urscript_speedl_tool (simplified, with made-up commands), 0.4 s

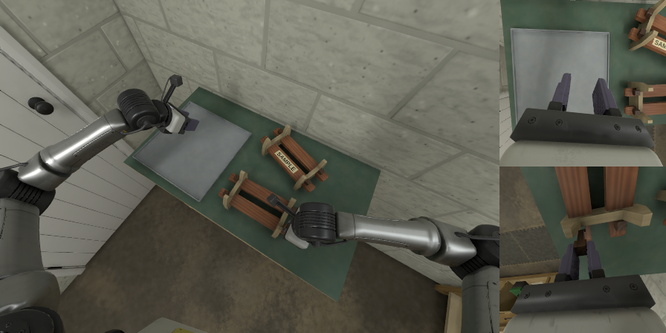R 128 583 75, -8 100 5, 51 0 86, 17. L -199 485 400, 38 80 47, 75 3 -66, 38. Base. Head 15 64. Camera 702, 0 90 44, 100 0 0

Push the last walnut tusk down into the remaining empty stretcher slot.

right: speedl(in_tool([0.002, 0.003, 0.025, -0.01, -0.02, 0.00]), a=5)
right: rq_move(255)
left: speedl(in_tool([0.000, 0.000, 0.000, 0.00, 0.00, 0.00]), a=5)
left: rq_move(151)
set_base([0.000, 0.000, 0.000])
set_head([0.00, 0.00])
